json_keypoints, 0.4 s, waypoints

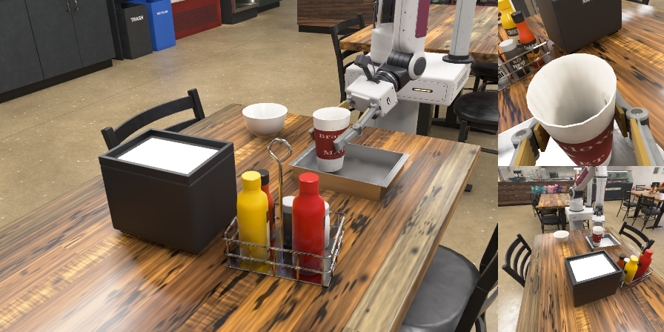R 580 28 91, 84 -34 -42, -37 -93 0, 66. Camera 1496 419 519, -74 -49 -45, -53 84 -5
{"arm": {"points": [479.1, 68.9, 141.2, 596.0, 67.8, 90.4, 563.8, -11.8, 90.7]}}

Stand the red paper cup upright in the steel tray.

{"arm": {"points": [478.9, 68.6, 130.8, 595.3, 66.5, 80.0, 564.1, -10.6, 79.9]}}
